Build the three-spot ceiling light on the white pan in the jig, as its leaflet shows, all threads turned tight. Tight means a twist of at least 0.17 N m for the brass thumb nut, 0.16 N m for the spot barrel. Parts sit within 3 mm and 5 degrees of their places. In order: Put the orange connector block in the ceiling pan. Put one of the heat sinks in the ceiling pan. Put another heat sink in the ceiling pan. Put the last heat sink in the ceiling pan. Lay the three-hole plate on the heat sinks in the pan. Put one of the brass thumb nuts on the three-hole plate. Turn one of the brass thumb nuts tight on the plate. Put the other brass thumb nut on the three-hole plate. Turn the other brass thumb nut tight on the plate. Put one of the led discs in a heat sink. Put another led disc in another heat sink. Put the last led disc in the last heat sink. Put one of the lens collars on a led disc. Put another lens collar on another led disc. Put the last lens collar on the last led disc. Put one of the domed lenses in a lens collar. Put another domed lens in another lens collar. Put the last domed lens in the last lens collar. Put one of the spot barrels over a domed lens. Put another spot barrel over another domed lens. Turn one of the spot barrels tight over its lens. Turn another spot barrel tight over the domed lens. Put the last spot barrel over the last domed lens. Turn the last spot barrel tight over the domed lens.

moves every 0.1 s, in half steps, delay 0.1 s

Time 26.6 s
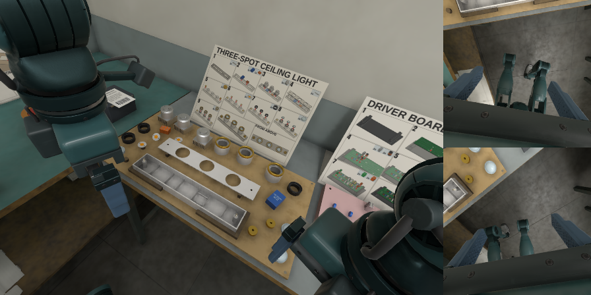C545 R538577261501600500563500422110e534534187 L465571293499600500562500422110e404527336

hold
R500494500 L500494500
R500480500e500482500 L500480500e500482500
R500464500e500464500 L500464500e500464500
R500454500e500456500 L500454500e500456500
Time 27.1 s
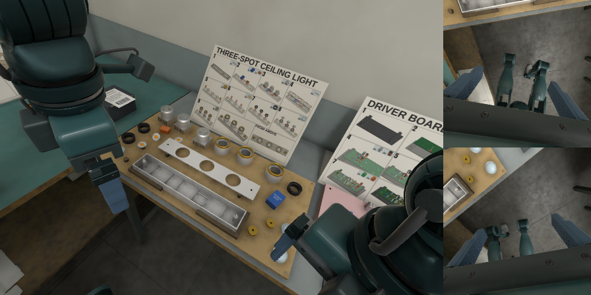C545 R538573261501600500563500422110e534533187 L465567293499600500562500422110e404525336

R500450500e499456502 L500450500e501456498
R499454502e499458502 L500454500e501458498
R500460500e500460500 L500462500e500460500
R500472500e501464498 L500472500e499464502
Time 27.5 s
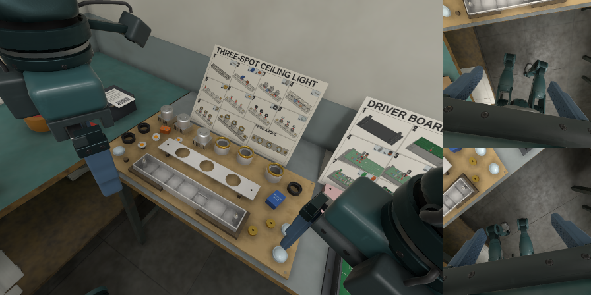C545 R538563261501600500563500422110e534523187 L465557293499600500562500422110e404515335

Re502478497 Le500478503
hold
hold
hold
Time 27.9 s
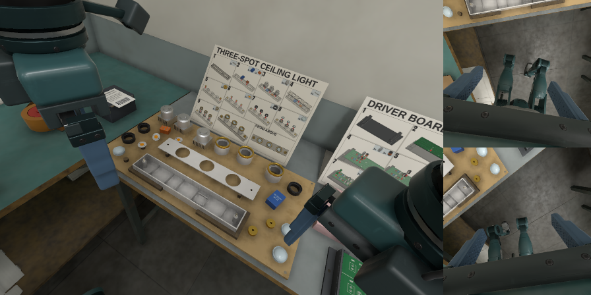C545 R538561261501600500563500422110e535518187 L465554293499600500562500422110e404510336

hold
B501500501
B507500509
B519501524
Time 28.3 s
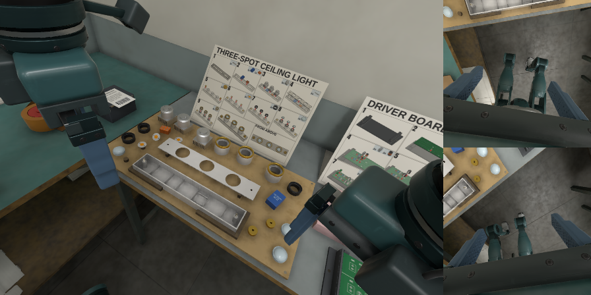C545 R538560262501600501563500422110e535518187 L465554293499600500562500422110e404510336

B533502540
B544503553
B551503562
B553504565
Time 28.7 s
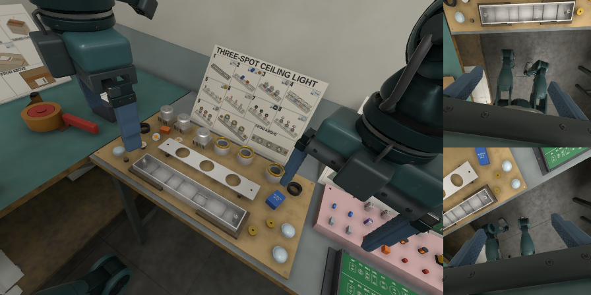C545 R543560288501600501573500431110e547518209 L466554309499600500572501431110e401510342

B553504565
B548504560
B540503550
B529502537
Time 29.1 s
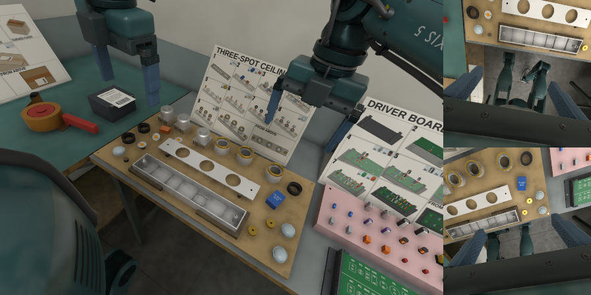C545 R543561327501600500585500447110e563518251 L464554333499600500584500446110e393510353

B517501521
hold
hold
hold
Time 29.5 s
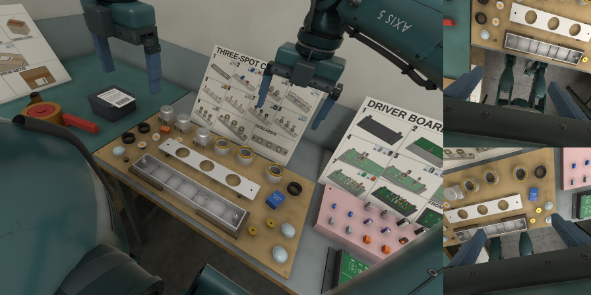C545 R542560338501600500587500451110e566518268 L462554340499600500587500451110e389510357

L500500500
hold
hold
hold
R511520496500504500460 L500520520500498500460
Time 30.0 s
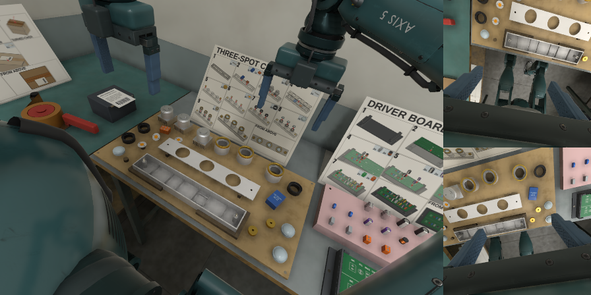C545 R542560337501600501587500451110e566518267 L462554339499600500587500451110e389510356

R523544492500508500460 L500544540500496500460
R536564489500514500460 L501564556500494500460
R541576485500518500460 L501574566500492500460
R544584485500520500460 L499578572500490500460e491538516
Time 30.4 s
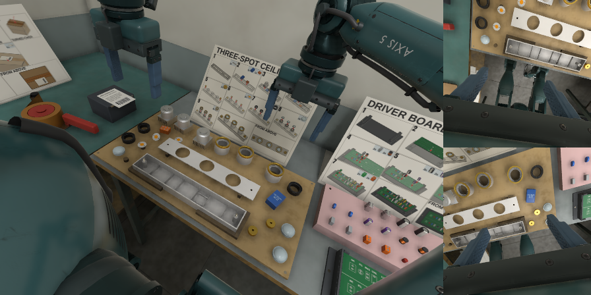C545 R546569336501600501584500446092e569522264 L462563347499600500588500453089e388516359

R545586486500520500465 L501580573500488500468e492536514
R541584485500520500500 L500580570501488498500e498540516
R537580487500518500500 L500580570503488500500e501538516
R527568490500514500500 L500580570503490500500e505536514
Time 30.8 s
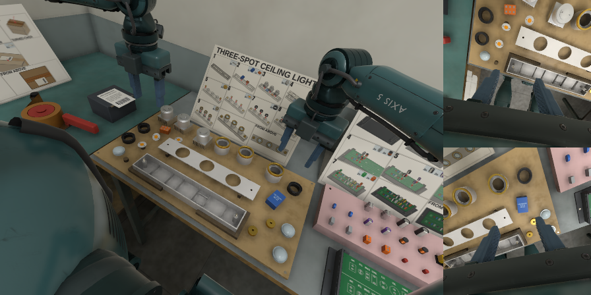C545 R556588333501600500575500434056e574531259 L462581362499600499592500461053e387525363

R518554493500510500500 L500582570500490500500e508538513
R510530497 L499582569500488500500
L500582567501488498500
L502582564501490498500
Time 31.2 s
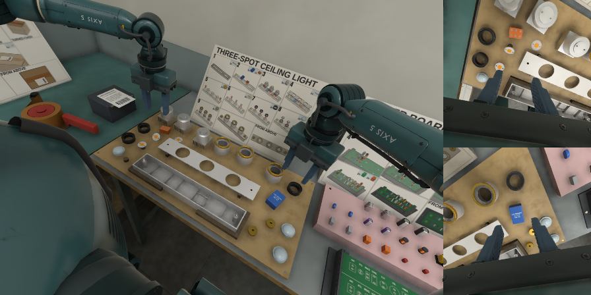C545 R560599331500600500569500428048e576535258 L463599377499600499595500469048e389533366

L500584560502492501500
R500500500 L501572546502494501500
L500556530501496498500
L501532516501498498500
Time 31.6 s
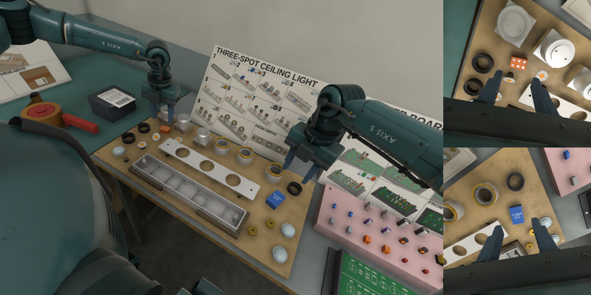C545 R560599331501600500569500428048e576535258 L463617390499600499597501475048e394542368

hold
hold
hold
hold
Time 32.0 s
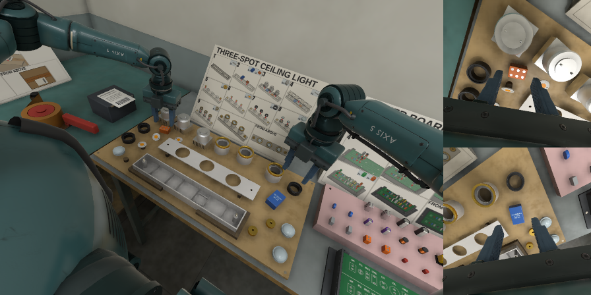C545 R560599331501600500570500428048e576535258 L463621392500600499597500476048e394545369

hold
L494498505
L487498508500502500500
L490498507
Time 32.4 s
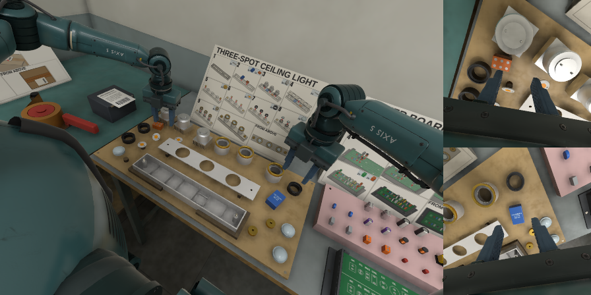C545 R560599331500600500570500428048e576535258 L462620393500600500597500476048e393545369

hold
L500500500
hold
hold
hold
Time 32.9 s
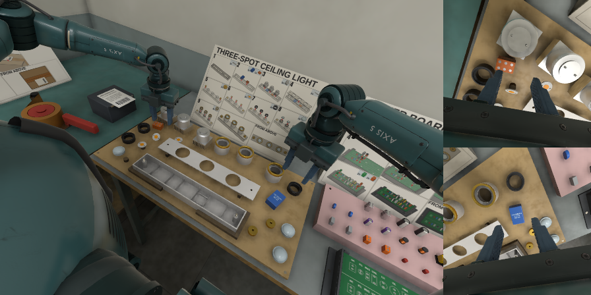C545 R560599331501600500570500428048e576535258 L461620393500600500597500475048e393545368

L490498507500502500500
L478496513500504500500e485490496
L474498515500506500500e482496497
L478502513e482504497
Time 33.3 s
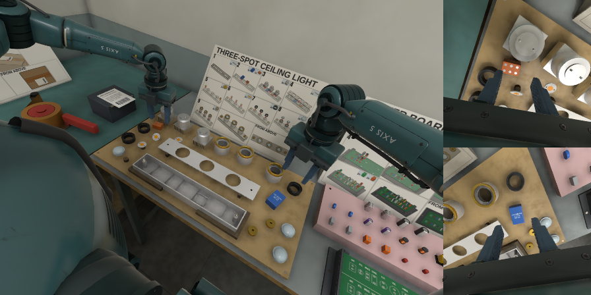C545 R560599331501600500570500428048e576535258 L458620395500600500596500473048e391544368

L487504508500502500500e491502498
hold
L500500500
hold
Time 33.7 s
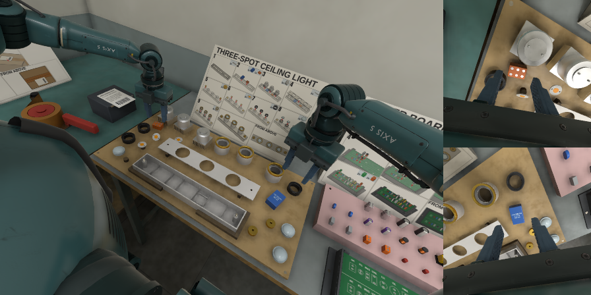C545 R560599331501600500570500428048e576535258 L456620396500600500596500471048e389544368

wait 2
L500518500
L502534501
L502534501
L500526500
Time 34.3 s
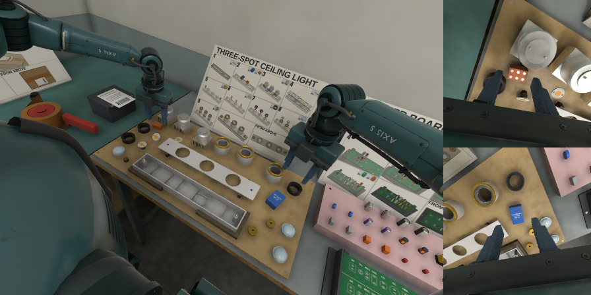C545 R560599331501600500570500428048e576535258 L456624397500600500596500471048e390546368

L500514500
L500506500
hold
L500500500500500500460
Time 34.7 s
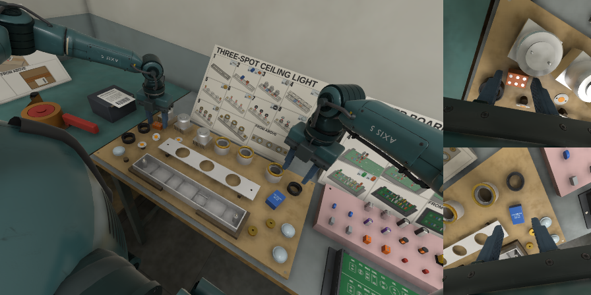C545 R560599331501600500570500428048e576535258 L456628397500600500596500471048e391548368

L499500502500500500460
L500500500500500500460
L500500500500500500461
hold
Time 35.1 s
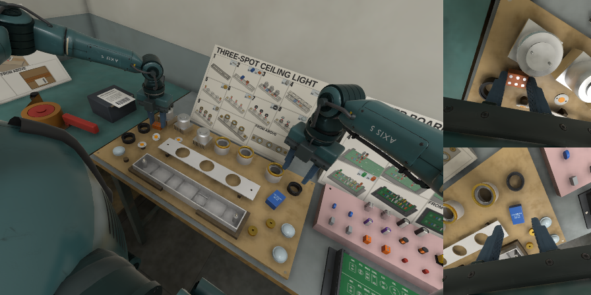C545 R560599331501600500570500428048e576535258 L456628397500600500596500471033e390548368

hold
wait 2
R495520496 L501474498
R490542493 L502446494500502500500
R486562489500502500500e502516504 L511424481500504500500
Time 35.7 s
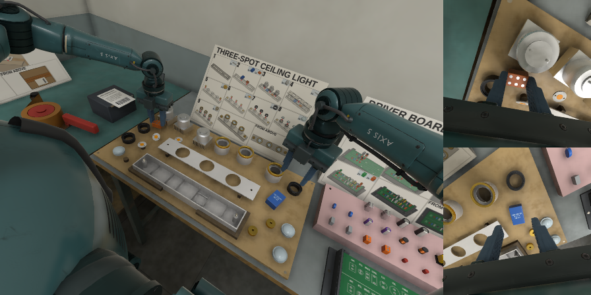C545 R559602331500600500570500428048e576536258 L456624396500600500596500471033e390547368

R481572489 L525412463500504500500
R484564491 L537418443500506500500
R490550493 L545434429497508500500e520462497
R495528496 L552446419497508500500e530462497
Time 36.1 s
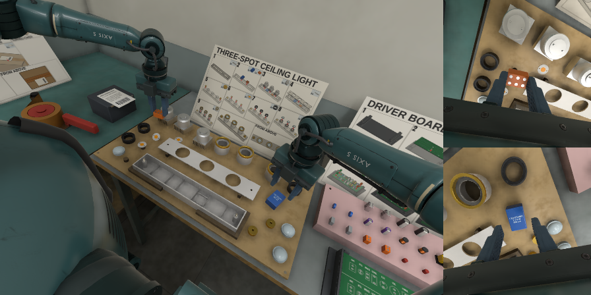C545 R556616329501600500569500428048e577541259 L462606387500600500594500467033e389539367

L554460413500506500500
L557472410500506500500
L558480408500508500500
L559490407500508500500
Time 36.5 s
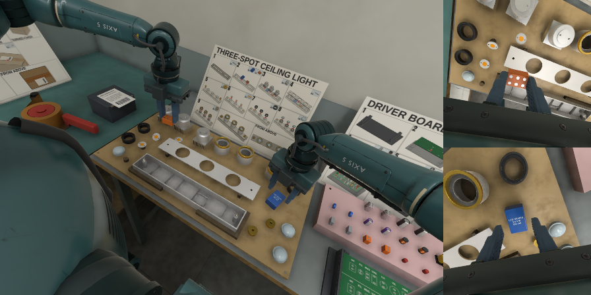C545 R556619328501600500569500428048e577542259 L474598367500600500593500462033e398532367

L562498406498508499500e566482494
L559508407498508499500
L559516407498508499500
L557526410500506500500
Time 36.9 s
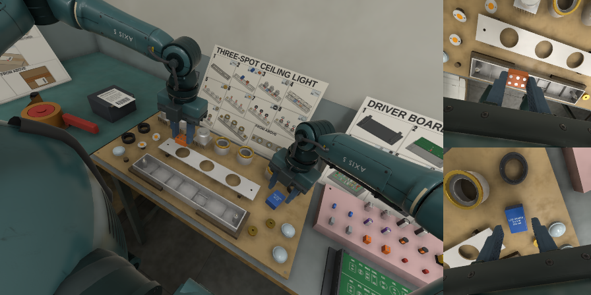C545 R556618328501600500569500428048e577542259 L486599346500600500590500456033e413529365

L556536414500506500500
L550552422500506500500
L543568432498506499500
L529570454498506499500
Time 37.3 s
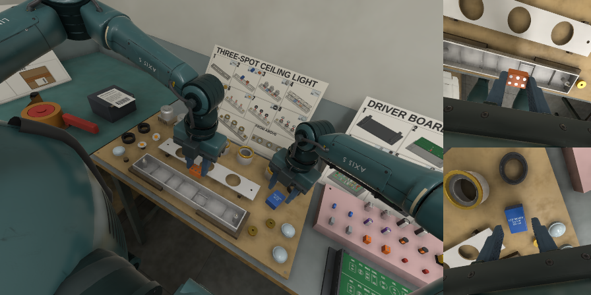C545 R556618328501600500569500428048e577542259 L498608328499600500588501452033e431532362

L514562478e533526489
L506538492501502498500e512514497
Le503504500
hold
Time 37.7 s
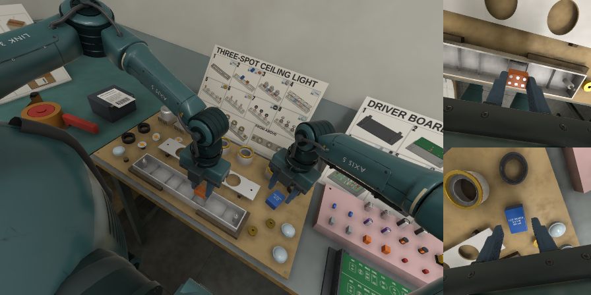C545 R556618328500600500569500428048e577542259 L501619323500600500587500450033e440538359

L499500502
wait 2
L500502500
L498506499
L498510499
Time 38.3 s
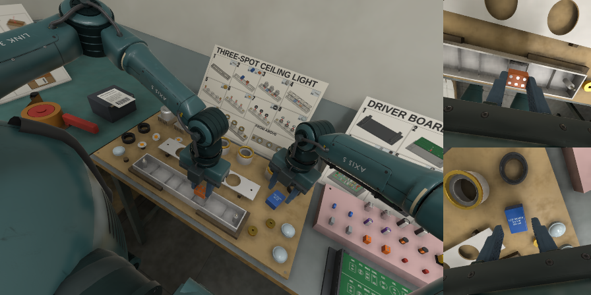C545 R556618328500600500569500428048e577542259 L501619323500600500587500450033e440538359

L498510499
L500510500
L500510500
L500510500
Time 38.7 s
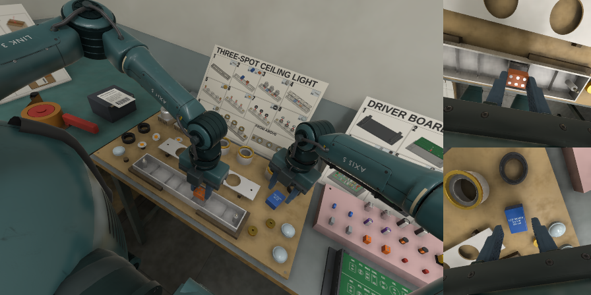C545 R556618328500600500569500428048e577542259 L501621323500600500587500450033e440539359

L500512500
L500512500
L501510498
L500510500
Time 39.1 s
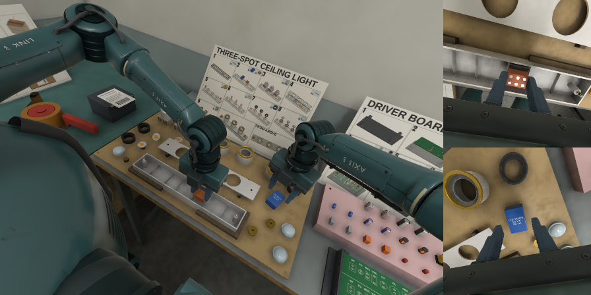C545 R556618328500600500569500428048e577542259 L501624323500600500587500450033e440541359

L500510500
L500510500
L500510500
L500508500
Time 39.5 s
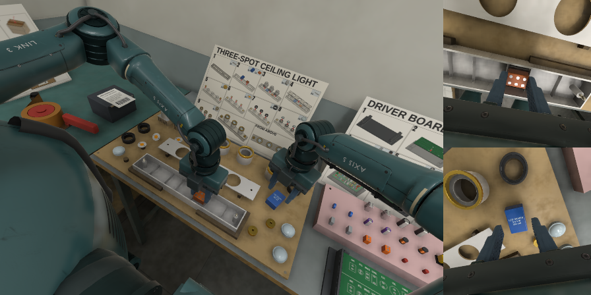C545 R556618328500600500569500428048e577542259 L501626323500600500587500450033e441542359

L500504500
hold
hold
R500518500 L500502500500500500510
R499534502
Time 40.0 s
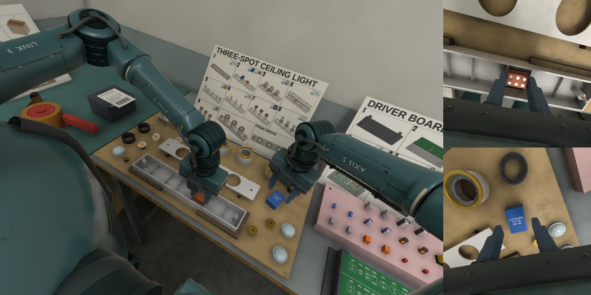C545 R556618328500600500569500428048e577542259 L501627323500600500587500450033e441543359

R498534499500502500500
R500526500 L500496500
R500514500 L498476503
R500504500500500500460 L493456512498500499517
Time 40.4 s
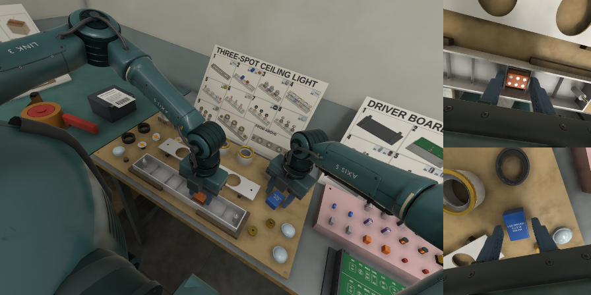C545 R556625328501600500568500427048e577545261 L501627323500600500587500450043e441543359

R499500502500500500460 L480454540
R499500502500500500460 L468462571500500500500
R500500500500500500463 L460470587
L459476589
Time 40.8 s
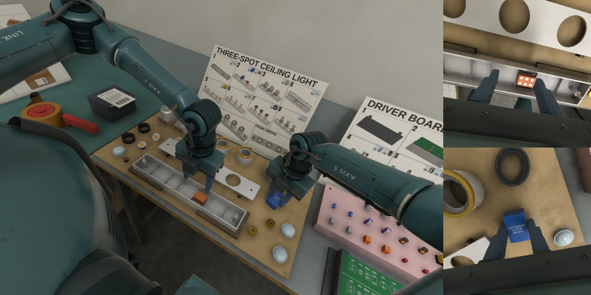C545 R556626329501600500568500427034e576545261 L497618331500600499587499450060e432538363

R500500500 L459480589
L458482591e439492512
L458484591e442488507
L458486591e448498506
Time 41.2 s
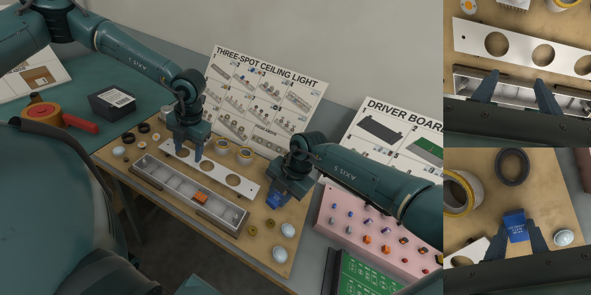C545 R556626329500600500568500427033e576545261 L488613352500600499587499450060e417536367

L458486591e451506506
L458486591e458504503
L458488591e462504501
L458490591e470502500
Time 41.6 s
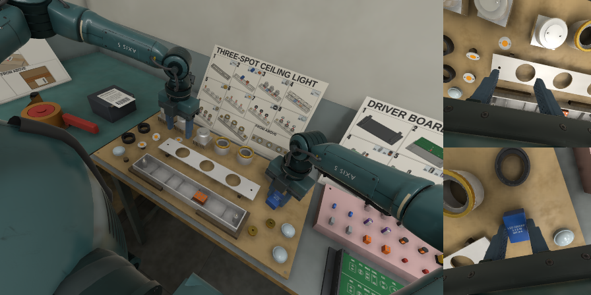C545 R556626329501600500568500427033e576545261 L479610372500600499586499450060e405536368

L458492591
L458494591
L456498589
L459500586
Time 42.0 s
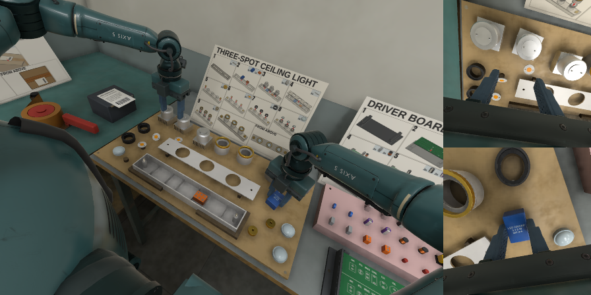C545 R556626329501600500568500427033e576545261 L470608392500600499586499450060e400538368

L468508571
L478514551
L488512526
hold
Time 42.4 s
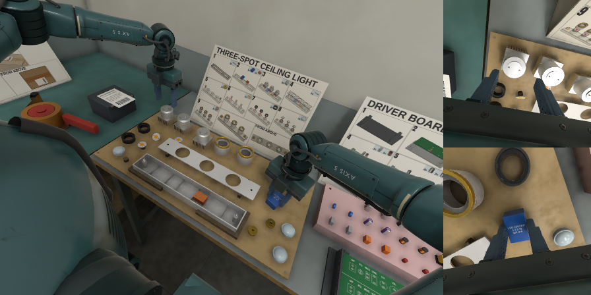C545 R556626329501600500568500427033e576545261 L463610408500600499587499450060e399541369

hold
hold
R494478501500498500500 L500518500
R482458501 L500536500
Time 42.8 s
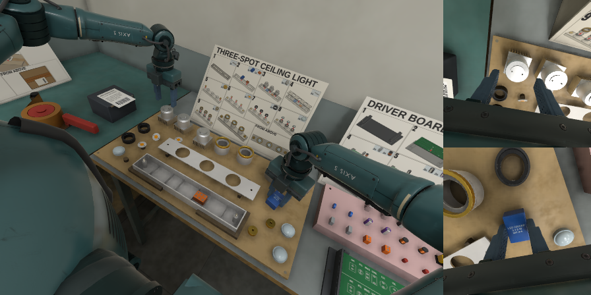C545 R556626329501600500568500427033e576545261 L462610409500600500587500450060e399542369

R452452504500494500500 L500544500
R421460509500490500500e486472529 L500542500
R404470511500490500500 L500536500
R397478511500490500500 L500526500
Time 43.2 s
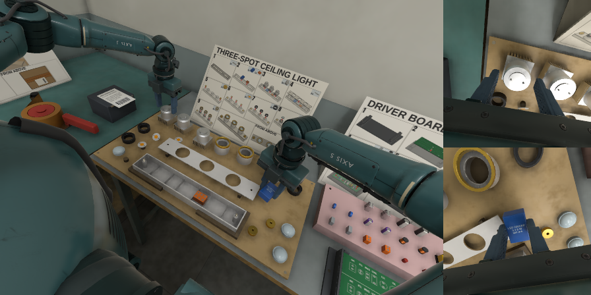C545 R546617330501600501572500430033e575541263 L462619409500600500587500450060e400546369

R396484510500488500500 L500514500
R396488510500486500500 L500504500500500500460
R396492510499486502500e460490560 L500502500500500500460
R396496510500488503500e450490565 L500502500500500500460
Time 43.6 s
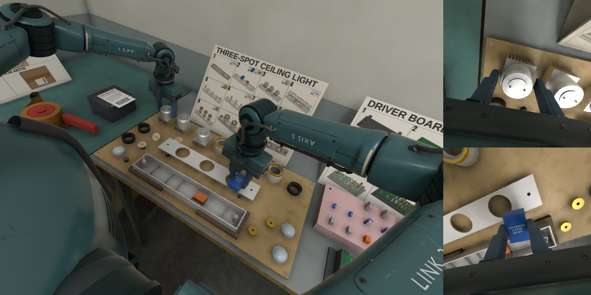C545 R523613332501600501578500437033e568538276 L462623409500600500587500450059e401547369

R394498512502488501500 L500500500500500500460
R397500511500488500500 L500498500500500500490
R397504511500488500500 L500498500500500500490
R400510511502488501500 L500498500500500500490
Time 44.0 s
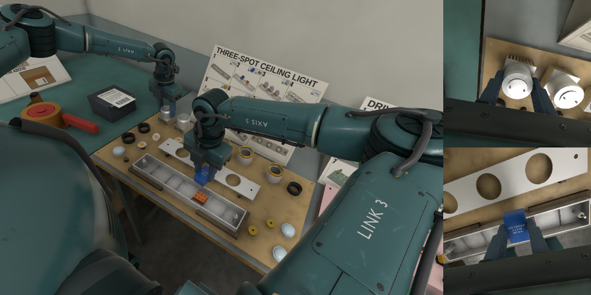C545 R499613334501600501583499445033e556536290 L462623409500600500587500450045e401548369

R420518508502492501500
R444520506499494502500
R470514503
hold
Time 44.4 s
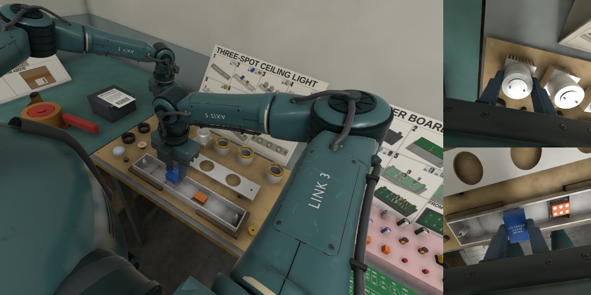C545 R481616336501600500587500450033e544540301 L462623409500600500587500450045e401548369

hold
hold
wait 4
R500502500
R500506500
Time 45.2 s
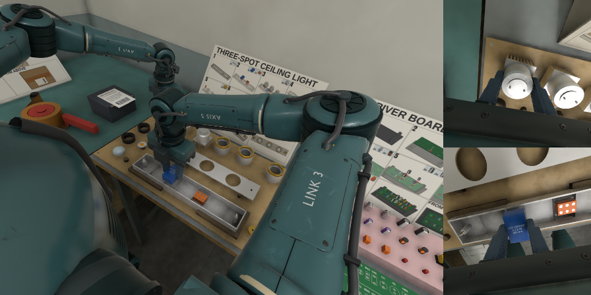C545 R480617336500600500587500451033e543540301 L462623409500600500587500450045e401548369

R498510499
R498510499
R501510498
R501510498
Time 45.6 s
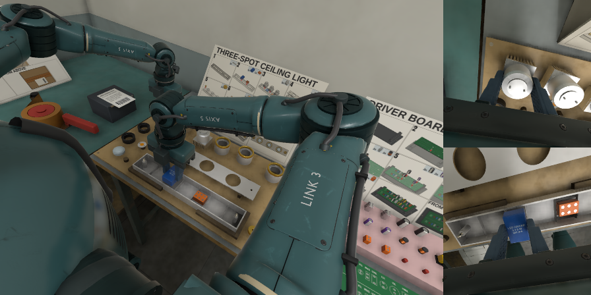C545 R480618336500600500587500451033e543541302 L462623409500600500587500450045e401548369

R500508500
R500508500
R500510500503500500500
R500510500
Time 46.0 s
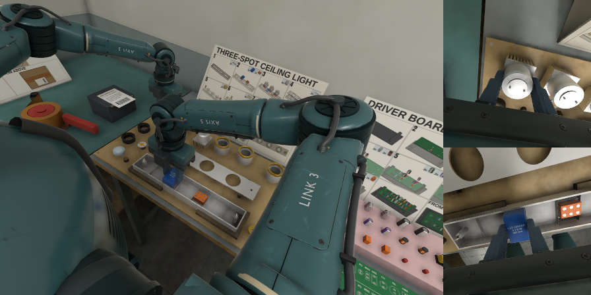C545 R480620336500600500587500451033e543542302 L462623409500600500587500450045e401548369

R500510500500500500500
R500510500
R500510500
R500508500
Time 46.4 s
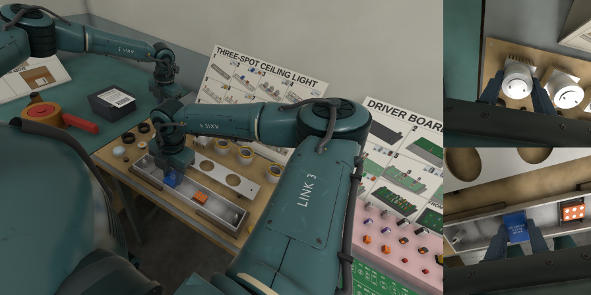C545 R480623336500600501587500451033e543543302 L462623409500600500587500450045e401548369

R500508500
R500510500e496498502
R500508500
hold
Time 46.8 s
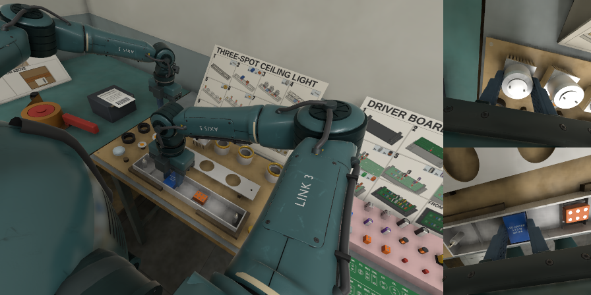C545 R480625336501600501587500451033e542544303 L462623409500600500587500450045e401548369

hold
R501500498500500500510 L501472498
R501500498500500500509 L502444491
L503424470500498500500e484452495
